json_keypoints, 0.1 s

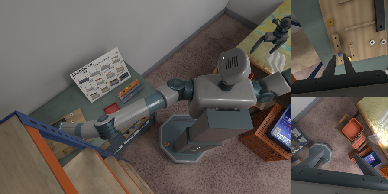R 451 -414 314, 0 0 -100, 0 -100 0, 128. L -155 898 89, -1 0 -100, 88 48 0, 28. Base. Camera -356 377 1253, 42 4 -91, 3 -100 -3
{"right": {"points": [451.4, -413.5, 434.1, 451.4, -339.5, 314.1, 451.3, -487.5, 314.1]}, "left": {"points": [-154.5, 897.3, 209.3, -134.0, 909.3, 89.2, -176.4, 885.9, 89.4]}, "base": [0.0, 0.0, 0.000]}

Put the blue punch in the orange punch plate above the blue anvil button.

{"right": {"points": [451.6, -413.7, 434.1, 451.4, -339.6, 314.2, 451.3, -487.6, 314.0]}, "left": {"points": [-155.1, 897.4, 200.9, -134.6, 909.5, 80.9, -177.1, 886.1, 81.0]}}
